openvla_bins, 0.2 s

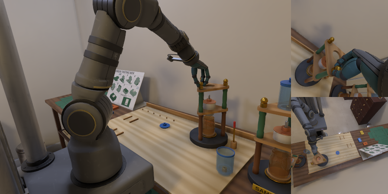R 235 -55 761, 15 95 28, 88 -26 40, 9, tips 13 26 104, 18 47 105, 3 48 105. Base. Camera 492, -8 -95 -30

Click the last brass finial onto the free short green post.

128 131 129 128 128 128 0 128 130 128 128 126 127 128 128 128 128 128 128
